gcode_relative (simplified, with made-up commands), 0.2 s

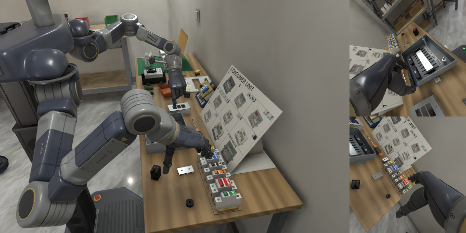R 401 -398 225, 0 0 -100, 91 43 0, 96, tips 15 -12 123, 21 106 124, 4 106 125, -13 107 122, -28 104 102. L 456 82 136, -1 0 -100, 3 100 0, 35, tips 15 -12 124, 16 -79 125, 6 -45 63, -11 -43 56, -22 -42 51. Base. Camera 315 -818 656, 13 82 -56, 98 -18 -4

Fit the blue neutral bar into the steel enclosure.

T1 G91 G1 X-0.1 Y-0.4 Z-0.1
T2 G91 G1 X2.2 Y-35.4 Z-12.4 A0.2 B0.2 C0.8 S20.1
